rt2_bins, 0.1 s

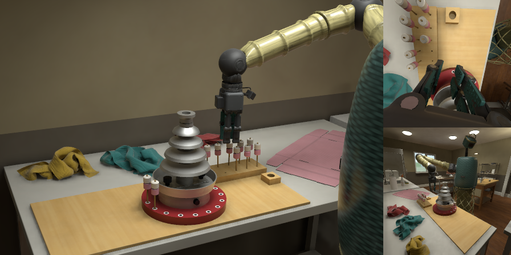R 626 -260 192, -1 0 -100, -70 71 1, 29. Base. Camera -53 1019 715, 51 -79 -33, -84 -55 3

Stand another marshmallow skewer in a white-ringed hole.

0 132 112 122 127 128 140 190 128 128 128
